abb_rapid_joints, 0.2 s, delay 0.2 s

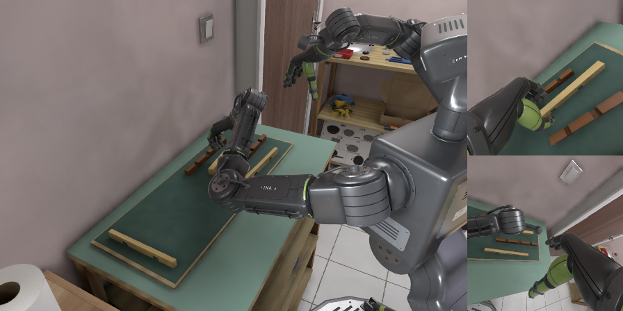R joints 120 11 -78 97 -96 101 -96, 425 37 300, 0 0 -100, 100 0 0, 96, tips 15 -12 123, 21 106 124, 4 106 125, -13 107 122, -28 104 102. L joints 65 27 -50 91 29 -103 62, 593 187 72, -1 1 -100, -91 -42 1, 35, tips 15 -22 124, 21 -72 125, 4 -72 125, -12 -72 122, -28 -74 109. Torso joints 304. Base. Camera -265 699 703, 70 -44 -56, -54 -84 -1
T_ROB_R: MoveAbsJ [119.8,11.3,-77.9,96.5,-96.0,101.4,-96.2], vmax, fine, tool0;
T_ROB_R: g_MoveTo 96.0;
T_ROB_R: Set_thumb [14.9,-12.0,123.1];
T_ROB_R: Set_index [21.1,105.6,124.2];
T_ROB_R: Set_middle [3.9,106.3,125.3];
T_ROB_R: Set_ring [-12.6,106.7,121.6];
T_ROB_R: Set_little [-28.2,104.3,102.2];
T_ROB_L: MoveAbsJ [64.5,26.7,-49.9,91.0,28.6,-102.9,62.4], vmax, fine, tool0;
T_ROB_L: g_MoveTo 35.5;
T_ROB_L: Set_thumb [15.1,-21.6,124.1];
T_ROB_L: Set_index [20.9,-72.0,125.2];
T_ROB_L: Set_middle [4.1,-72.0,124.9];
T_ROB_L: Set_ring [-12.5,-72.4,121.7];
T_ROB_L: Set_little [-27.6,-74.2,109.5];
Set_torso [303.9];
Set_base [0.0,0.0,0.0];

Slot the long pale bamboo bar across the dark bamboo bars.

T_ROB_R: MoveAbsJ [119.8,11.3,-77.9,96.6,-96.0,101.4,-96.1], vmax, fine, tool0;
T_ROB_L: MoveAbsJ [68.1,17.9,-53.5,77.8,24.8,-99.2,64.9], vmax, fine, tool0;
T_ROB_L: g_MoveTo 35.6;
T_ROB_L: Set_thumb [15.2,-21.3,124.1];
T_ROB_L: Set_index [20.9,-71.3,125.9];
T_ROB_L: Set_middle [4.1,-71.5,125.4];
T_ROB_L: Set_little [-27.5,-74.1,109.4];
Set_base [-0.1,0.0,0.0];
